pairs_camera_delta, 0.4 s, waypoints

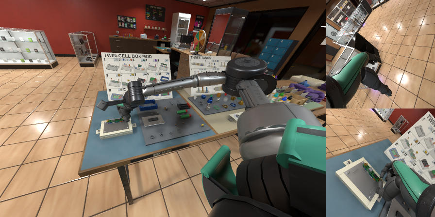R -188 50 526, -13 78 61, -60 -55 58, 3, tips 17 34 106, 19 60 108, 7 44 72, -10 41 65, -21 40 58. L -550 45 29, -9 81 59, 95 25 -20, 96, tips 15 12 123, 21 -106 124, 4 -106 125, -13 -107 122, -28 -104 102. Base. Head -40 30. Camera 400, 9 -81 -58

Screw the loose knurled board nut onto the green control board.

R: position x=+0 y=+0 z=+0 grip=-3 thumb thumb_x=-7 thumb_y=+5 thumb_z=-1 index index_x=+6 index_y=-6 index_z=-1 middle middle_x=+0 middle_y=+0 middle_z=-1 ring ring_x=+0 ring_y=+0 ring_z=+0 little little_x=+0 little_y=+0 little_z=+0 | L: position x=+0 y=+0 z=+0 | base forward=+0 left=+0 turn_left=+0.0
